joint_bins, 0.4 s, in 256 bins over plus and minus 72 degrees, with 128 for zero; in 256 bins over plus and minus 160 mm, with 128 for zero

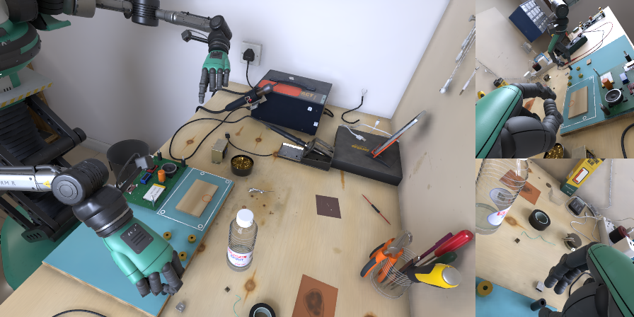R joints 66 22 -44 57 26 -60 32, 734 -216 66, 7 -2 -100, 99 -12 7, 23, tips 15 28 124, 23 66 125, 7 66 125, -10 40 66, -22 39 59. L joints 69 61 -58 80 126 -61 -67, 577 248 169, 14 -33 -93, -34 87 -36, 0, tips 32 -78 95, 29 -110 121, 6 -41 64, -10 -37 59, -22 -37 54. Torso joints 218. Base. Camera 926 -399 558, -27 72 -64, 91 41 7

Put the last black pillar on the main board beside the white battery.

127 128 124 124 129 133 130 61 128 128 128 128 128 128 128 128 128 128 128 128 128 128 128 128 128 128 128 128 128 128 0 128 128 128 128 128 128 128 128 128 128 128 128 128 128 128 128 128 128 128
